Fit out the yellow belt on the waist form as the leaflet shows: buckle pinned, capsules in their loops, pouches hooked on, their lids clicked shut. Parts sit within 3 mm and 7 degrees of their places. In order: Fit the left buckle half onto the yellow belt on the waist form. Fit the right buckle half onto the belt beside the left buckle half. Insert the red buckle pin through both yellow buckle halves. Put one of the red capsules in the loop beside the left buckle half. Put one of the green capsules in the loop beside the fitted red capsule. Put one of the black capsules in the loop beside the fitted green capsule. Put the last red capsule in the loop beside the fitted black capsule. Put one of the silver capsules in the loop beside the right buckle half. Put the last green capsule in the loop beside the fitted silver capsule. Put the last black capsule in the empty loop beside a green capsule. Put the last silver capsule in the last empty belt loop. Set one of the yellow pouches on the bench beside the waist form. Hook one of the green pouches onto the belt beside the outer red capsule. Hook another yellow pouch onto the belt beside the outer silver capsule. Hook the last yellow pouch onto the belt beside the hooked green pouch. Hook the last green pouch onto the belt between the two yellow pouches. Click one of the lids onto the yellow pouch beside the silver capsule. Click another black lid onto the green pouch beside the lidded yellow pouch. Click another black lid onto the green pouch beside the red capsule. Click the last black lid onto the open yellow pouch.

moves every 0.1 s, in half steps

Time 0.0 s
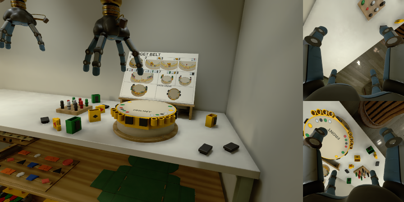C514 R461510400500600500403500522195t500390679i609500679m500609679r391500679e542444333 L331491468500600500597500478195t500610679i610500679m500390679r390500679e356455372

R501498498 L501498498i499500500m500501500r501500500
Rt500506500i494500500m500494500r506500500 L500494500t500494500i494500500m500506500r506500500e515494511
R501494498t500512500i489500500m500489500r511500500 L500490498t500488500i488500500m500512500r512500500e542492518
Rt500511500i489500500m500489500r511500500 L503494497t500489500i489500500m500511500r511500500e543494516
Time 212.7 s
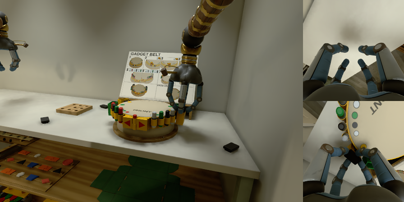C514 R532547408495600501528500596048t500467678i521500678m500534678r475500678e530438310 L276522498500600500597500477049t500535679i534500678m500465679r465500679e309486406

R498516499
R498518499t500514494i479500488r521500489e499504511
hold
hold
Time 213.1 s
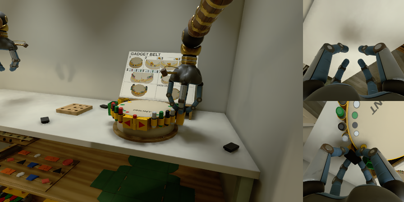C514 R532548408495600501528500596048t500467678i521500678m500534678r476500678e530437310 L276522498500600500597500477049t500535679i534500678m500465679r465500679e309486406

R498510499
R498504499
R498494499
R498486499
R498480499
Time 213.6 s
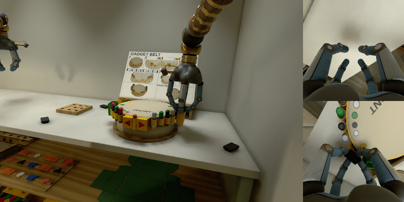C514 R532547408495600501528500596048t500466678i521500678m500534678r475500678e531437310 L276522499500600500597500477049t500535679i534500678m500465679r465500679e309486406

R497480497
hold
hold
hold
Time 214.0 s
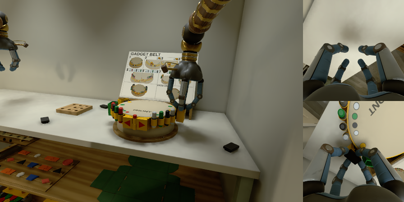C514 R532544408495600501528500596048t500466678i521501678m500534678r475500678e531436309 L276522498500600500597500477049t500535679i534500678m500465679r465500679e309486406

R498500501
R498504499t500511495i484500491m500484493r516500491
R498508499t500504498i494500497m500494498r506500497
R498510499t500499500i501500500m500501500r499500500
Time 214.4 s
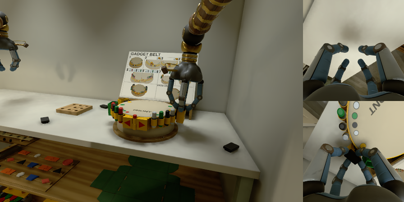C514 R532546408495600501528500596049t500466678i521500678m500534678r475500678e531437310 L276522499500600500597500477049t500535679i534500678m500465679r465500679e309486406

R498508499t500499500i501500500m500501500r499500500
R497504497t500498500i501500500m500501500r499500500
Rt500498500i502500500m500502500r498500500
Rt500494500i507500500m500506500r493500500
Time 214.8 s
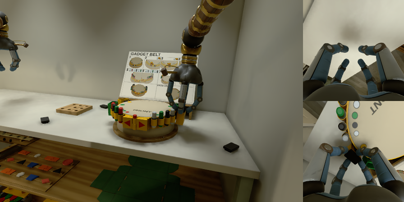C514 R532547408495600501528500596054t500463678i524501679m500537678r473500679e530438310 L276522499500600500597500477049t500535679i534500678m500465679r465500679e309486406

R498498499t500494500i515500500m500508500r487500500
Rt500496500i515500500m500506500
Rt500500501m500501500
Rm500498500
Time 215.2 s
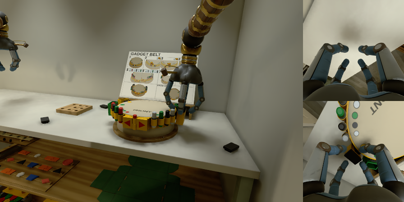C514 R532547408495600501528500596066t500458679i538501679m500544678r461500679e530438310 L276522498500600500597500477049t500535679i534500678m500465679r465500679e309486406

R499490496m500497500
R504480493t500497500i504500500m500501501r496500500
R518470483499502498500i504500500m500503501r496500500
R533468469499504498500e509474479
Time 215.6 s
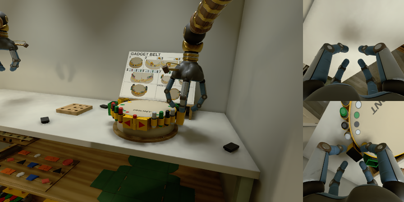C514 R533545407495600501529500596065t500457679i542501679m500542679r458500679e531435308 L276522499500600500597500477049t500535679i534500678m500465679r465500679e309486406

R550474454499508498500e506474469
R564486444499510498500e501484463
R569506439499510496500e497494466
R569522439499510496500e495502472
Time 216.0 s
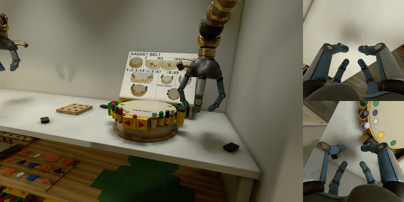C514 R548541395497600501535500594069t500456679i544501679m500544679r456500679e531431299 L276522498500600500597500477049t500535679i534500678m500465679r465500679e309486406

R564536444499510496500
R557546450499508496500
R542548462499506496500
R526540474499506496500
